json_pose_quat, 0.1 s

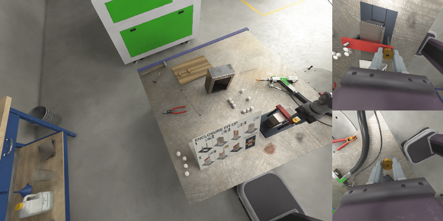R 336 -417 217, 0 0 -100, -92 40 0, 29. L 475 -124 178, -1 1 -100, -100 -3 1, 29. Base. Camera 425 590 1014, 45 -5 -89, -36 -93 -13
{"right": {"position": [0.336, -0.417, 0.217], "rotation": [0.000, -0.550, 0.835, 0.002], "gripper": 0.029}, "left": {"position": [0.475, -0.124, 0.178], "rotation": [0.000, -0.719, 0.695, 0.006], "gripper": 0.029}, "base": [0.000, 0.000, 0.000]}

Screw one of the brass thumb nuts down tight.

{"right": {"gripper": 0.000}, "left": {"position": [0.475, -0.125, 0.178], "rotation": [-0.003, -0.537, 0.844, 0.005], "gripper": 0.000}}
